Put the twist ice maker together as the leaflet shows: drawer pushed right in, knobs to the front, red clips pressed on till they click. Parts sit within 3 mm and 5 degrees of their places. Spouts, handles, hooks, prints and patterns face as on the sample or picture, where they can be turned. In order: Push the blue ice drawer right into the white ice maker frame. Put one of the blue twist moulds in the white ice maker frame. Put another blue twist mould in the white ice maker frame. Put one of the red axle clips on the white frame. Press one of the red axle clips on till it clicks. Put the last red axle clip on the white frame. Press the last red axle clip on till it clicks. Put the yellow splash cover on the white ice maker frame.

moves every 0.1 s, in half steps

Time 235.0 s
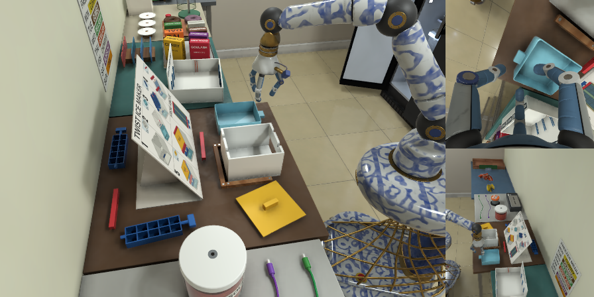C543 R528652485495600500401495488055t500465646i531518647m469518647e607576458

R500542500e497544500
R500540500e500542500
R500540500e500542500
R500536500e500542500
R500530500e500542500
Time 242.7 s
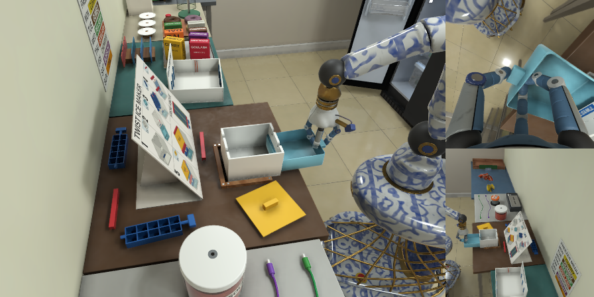C543 R570668438504600501401504484018t500475647i507511642m493511642e642573431

R481508495497500510500
R467508493497500510500i493487494
R453506491
R445504492500500503500
R444502490500500503500
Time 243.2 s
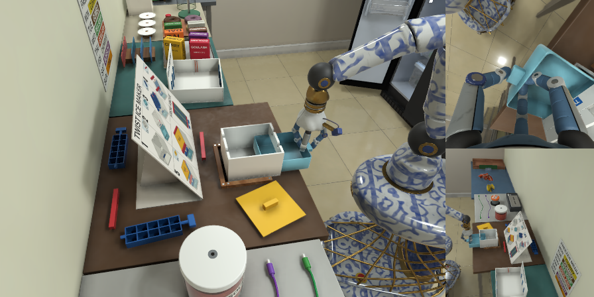C543 R560670437499600499401499484018t500475647i507511642m493511642e635574434

R445500487
R446500489
R455500492
R465500494
R480498498
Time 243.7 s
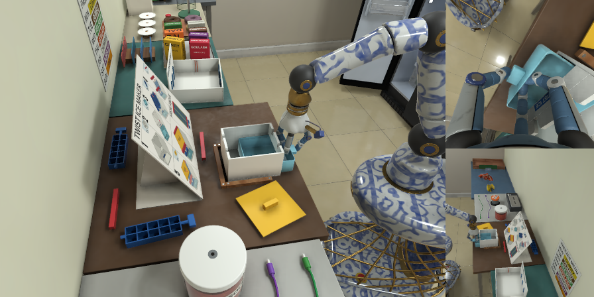C543 R547670434499600499401498484018t500475647i507511642m493511642e623578438

R494498499
hold
hold
R500500500t500516493i493492495m506490495
Rt500506498i498497498m502496498
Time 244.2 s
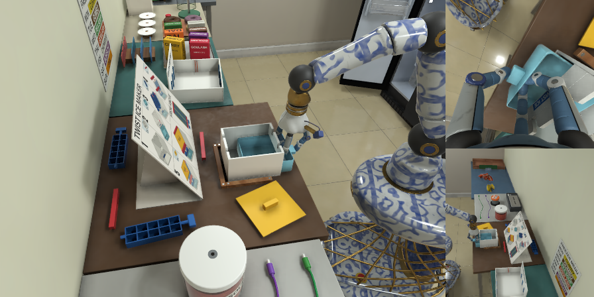C543 R546670434498600499401498484018t500475647i506511642m493511642e623578438

Rt500499500i501500500m499500500
Rt500499500i501500500m499500500
Rt500499500i502500500m498501500
Rt500498500i502501500m498501500
Rt500495499i509503501m492503501
Rt500493499i516504503m486503503
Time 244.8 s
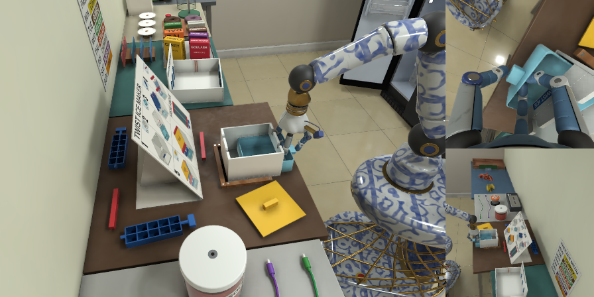C543 R546670434498600499401498484030t500469647i513514643m487514643e623578438

Rt500497499i514503503m486502503
Rt500501500i510501502m490501502
R500496500i505500501m494501501
R503482500i503500501
R504468502t500502500i500499501m501499501
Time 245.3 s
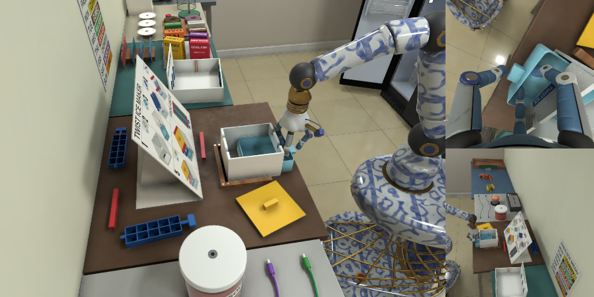C543 R546667434498600499401498484045t500469646i526516646m475516646e624578438

R508456501t500507500i494496501m506495501
R515454503t500512500i491494500m509494500
R532470505500500503500t500512500i490494500m510493500
R545492508499500506500t500509500m504498500
R546510507498500514500t500507497i490494495m511494495
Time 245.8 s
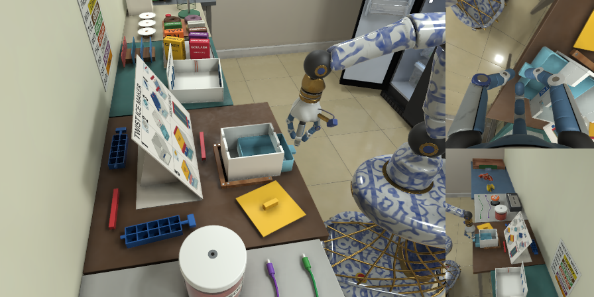C543 R554660435494600498402493483019t500483646i515509647m484509647e634574434

R538524506496500521500t500501500i498499500m502499500
R525536503495500526500t500503499i496498498m504498498
R508542501497500525500t500513494i485491491m515491491
R486532498498500517500t500501501i500500501m500500501
R468522495t500505498i493496497m507496497
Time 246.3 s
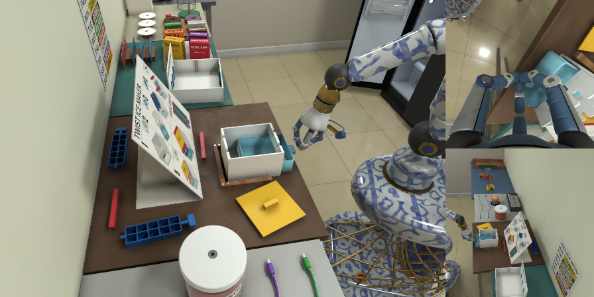C543 R556669435474597496405474484003t500490644i508504643m492504644e645573429

R458512492t500495503i505503504m495504504
R455502492t500496502i505503503m495503503
R459500494
R465500494m497503502
R471500495i502502501m498502501
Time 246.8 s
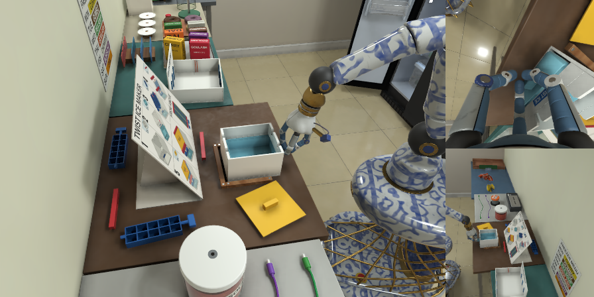C543 R546670434474597496405474484010t500486646i511506646m489506646e635574434

R476500496
R488500497
hold
Ri500502501
hold
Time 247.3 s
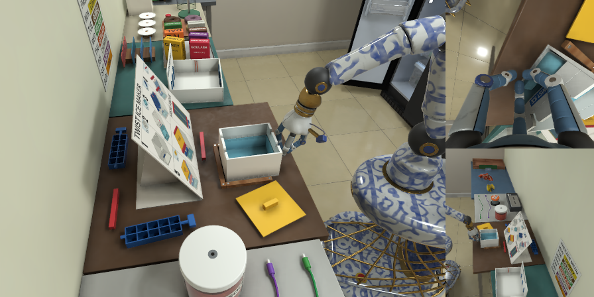C543 R543670433474597496405474484012t500486646i512507646m488506646e632575435

Rm500502501
Rm500501500
R504494502
R515484503i500499500m500499500
R522470506t500495500i504502499m496502500
R517452509502496496500t500489500i509505499m491505500
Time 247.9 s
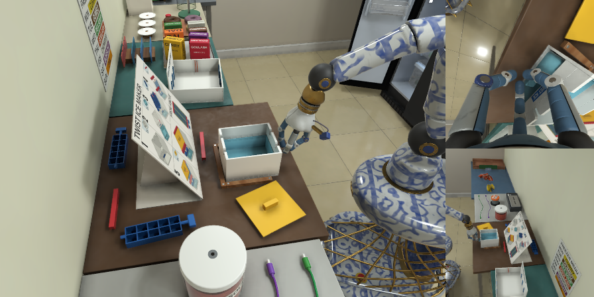C543 R545667434474596496405474484014t500485646i513508647m487508647e636574433

R509440518505486491500t500485500i513508500m487508500
R505434532510474480500t500487500i512507500m488507500
R504436545510466474500
R505442552509464473500i504502500
R507450548507468477500m498501500
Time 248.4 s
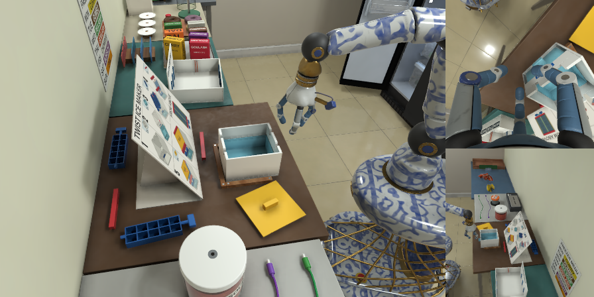C543 R548650443492600499409492460047t500468646i527516646m473516647e633575436

R505462536505478486500
R503478523502488493500
R502490509
hold
hold
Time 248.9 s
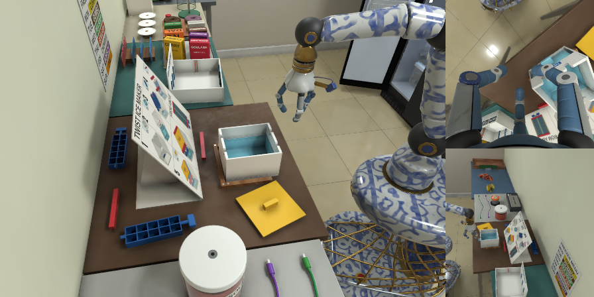C543 R549644449499600500413499450048t500468646i527516646m472516647e631576438

hold
B501498502
B502493505
B504488509
B507483513
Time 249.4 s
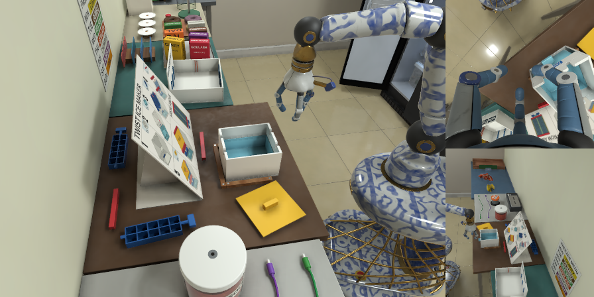C543 R548644450499600500414499449048t500468646i527516646m472516647e630576440

B509478516
B510474520
B511469524
B513465527
B516461530
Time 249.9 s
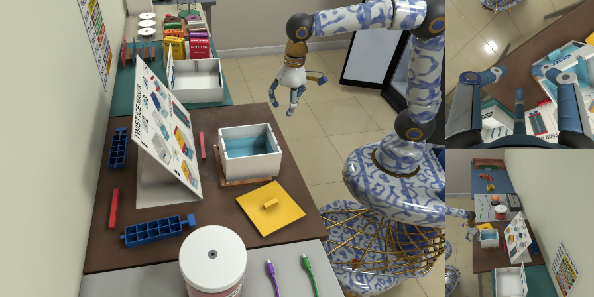C543 R544644456499600500418499442048t500468646i527516646m472516647e626576453

B518456533
R500500503 B519452536
B520449539
B522446542
B523443543
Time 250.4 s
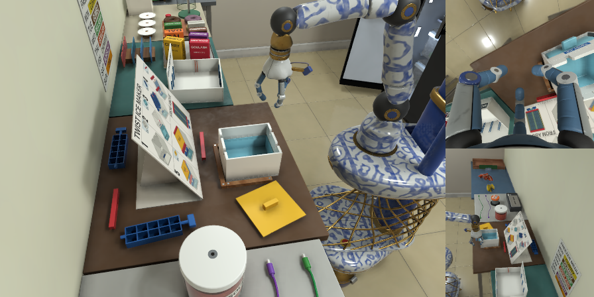C543 R535644467499600500427499431048t500468646i527516646m472516647e617576476

B524440545
B526438548
B527437549
B527435550
B527433551
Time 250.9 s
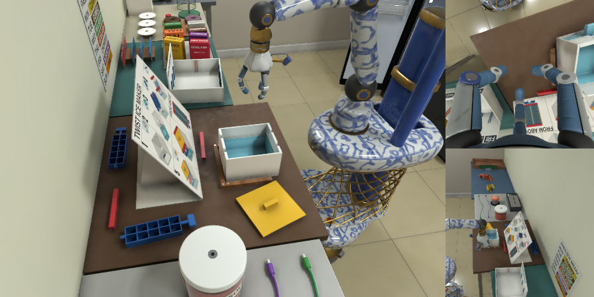C543 R520644479499600500443499418048t500468646i527516646m472516647e600576502

B528432552
B528433551
B528433552
B528434551
B528433552
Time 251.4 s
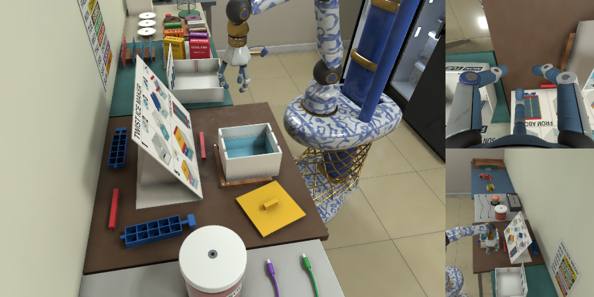C543 R502644488499600499460499408048t500468646i527516646m472516647e576576526

B527434551
B527435550
B526438547
R500500497502500499500 B524440546
B523442545
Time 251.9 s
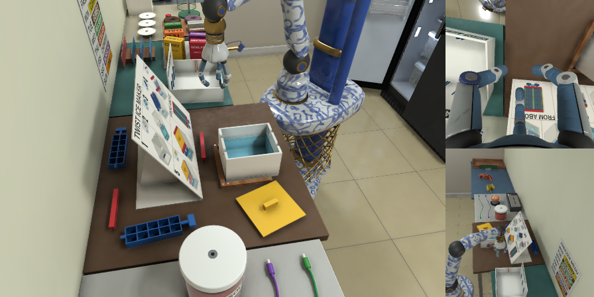C543 R487644493499600500476500403048t500468646i527516646m472516647e550576544

R500500500 B523444543
B522447540
B519451537
B517455534
B516459531
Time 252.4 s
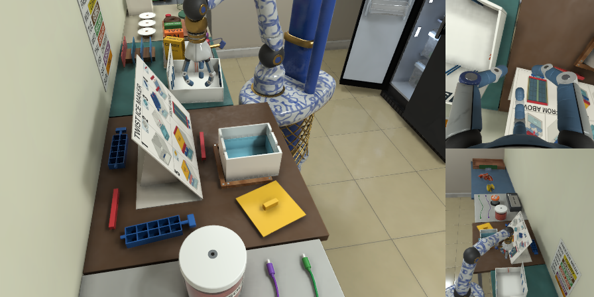C543 R471644495499600500492500400048t500468646i527516646m472516647e527576555

B515463528
B513467525
B511471522
B509476519
B507481515
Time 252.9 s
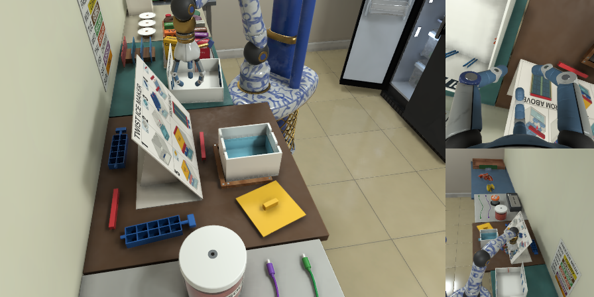C543 R463644495499600500501500400048t500468646i527516646m472516647e512576560

B506486511
B504491507
hold
hold
hold
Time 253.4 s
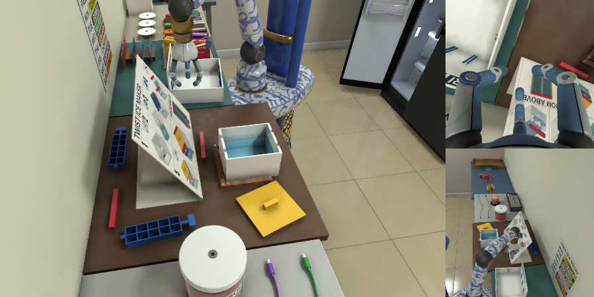C543 R461644495499600500503500400048t500468646i527516646m472516647e508576561

hold
R489486506497500500500
R474472512495500496500
R447460523489498493500
R425458531483498491500
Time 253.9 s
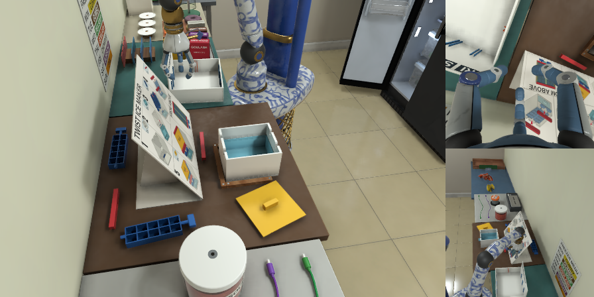C543 R453638498503600494503493400048t500468646i528516646m472516647e507576562

R407470530478494492500
R396486525475486491500
R390506525474476492500
R392520521472468497500
R401530496472472499500
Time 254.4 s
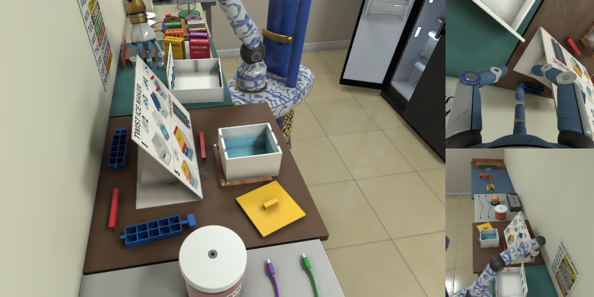C543 R425637505513595472522470407048t500468646i528516646m472516647e489582563

R415536462470482501500
R438540427470492501500
R456542408473500501500
R470542397476504501500
R479540392477508500500
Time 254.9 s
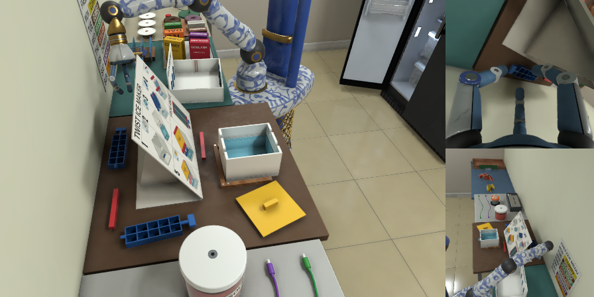C543 R410648483515585450526448418048t500468646i528516646m472516647e471596558

R487538399480508500500
R492534405483508501500
R495532415484508499500
R500532422487508500500
R502532425489506499500
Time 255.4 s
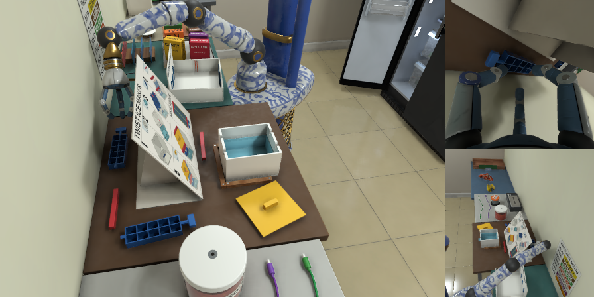C543 R407657461512578439521438424048t500468646i528516646m472516647e465606548

R505532428492504499500
R506532442494504499500
R506526459
R506514478
hold
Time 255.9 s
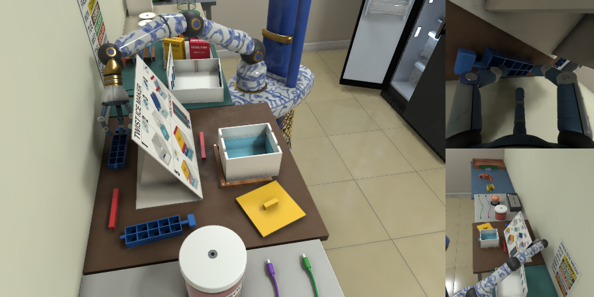C543 R408664448511576435519435427048t500468646i528516646m472516647e463613541

hold
hold
R500508500
R498516501
R498520501
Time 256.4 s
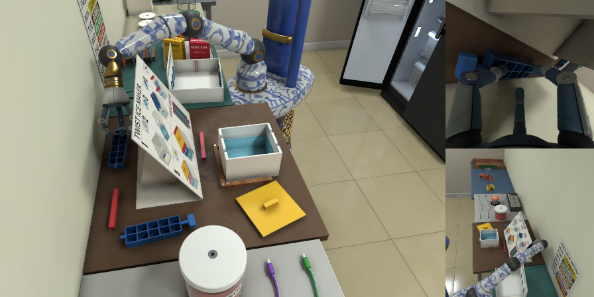C543 R408666448511575435519434427048t500468646i528516646m472516647e462613541

R500516503
R499510511503500500500
R498504524506500501500
R498500537508500501500
R497500545510500500500
